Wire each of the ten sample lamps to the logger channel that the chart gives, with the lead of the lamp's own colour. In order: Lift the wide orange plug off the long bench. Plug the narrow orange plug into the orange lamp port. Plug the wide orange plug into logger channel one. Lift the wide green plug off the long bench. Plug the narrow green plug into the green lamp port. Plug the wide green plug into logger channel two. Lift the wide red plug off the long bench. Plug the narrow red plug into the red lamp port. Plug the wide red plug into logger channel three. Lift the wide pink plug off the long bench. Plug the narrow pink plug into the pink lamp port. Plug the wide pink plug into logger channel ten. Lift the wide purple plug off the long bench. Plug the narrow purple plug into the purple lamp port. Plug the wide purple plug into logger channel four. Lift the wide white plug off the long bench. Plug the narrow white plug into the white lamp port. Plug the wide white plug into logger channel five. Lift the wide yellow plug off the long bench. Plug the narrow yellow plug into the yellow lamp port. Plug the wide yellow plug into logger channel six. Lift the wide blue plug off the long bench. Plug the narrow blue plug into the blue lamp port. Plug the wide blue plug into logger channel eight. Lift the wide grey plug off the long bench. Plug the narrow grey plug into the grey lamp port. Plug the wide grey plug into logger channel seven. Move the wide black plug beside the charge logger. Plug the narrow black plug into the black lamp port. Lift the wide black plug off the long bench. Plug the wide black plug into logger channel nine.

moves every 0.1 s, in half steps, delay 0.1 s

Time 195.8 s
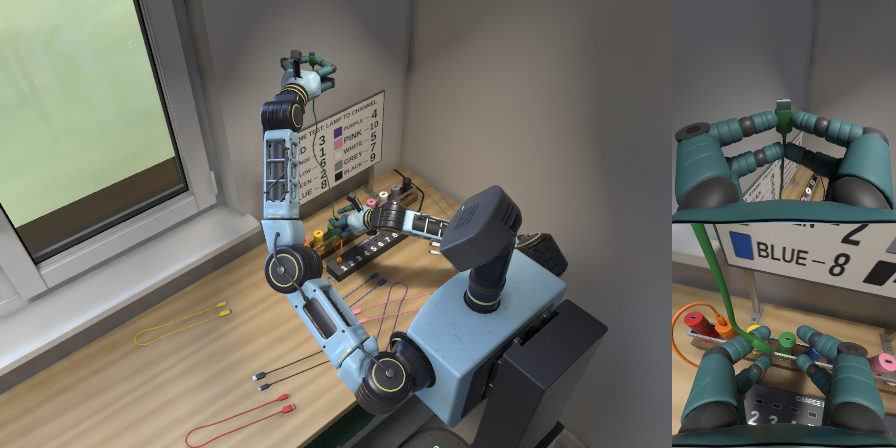C544 R501790547438556554561492579025t518479631i519520631m481521631r481479631e609780508 L488660542528500596596500472010t519513608i519487608m481494609r481507609e477711432

R553482468493486499500t500500501i500501501m500501501r500499501
R553482468493486499500t500502500i500497500m500497500r500503500
R553480468493486499500t500497501i500504502m500503502r500497502
R553480468493486499500i500503501
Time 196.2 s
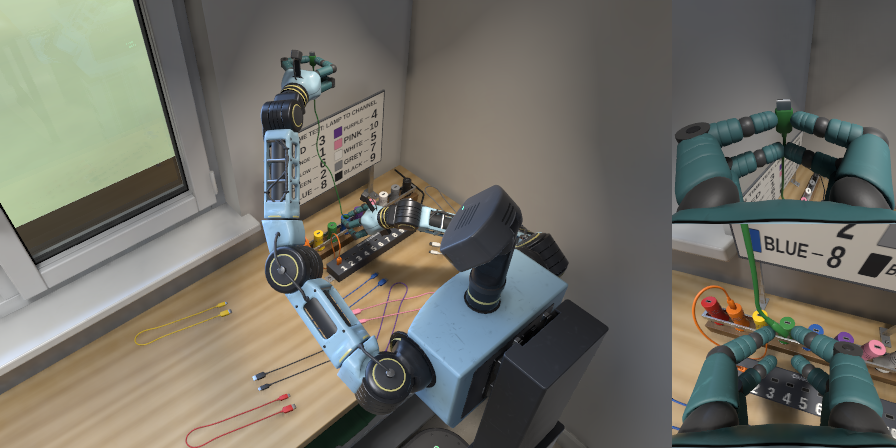C544 R510788542434558548555495583016t518483631i519515630m481516630r481484630e619778509 L488660542528500596596500472010t519513608i519487608m481494609r481507609e477711432

R553480468493486499500m500503501r500497501
R553482468493486499500
R550482470493488499500e559466503
R542486476495490498500
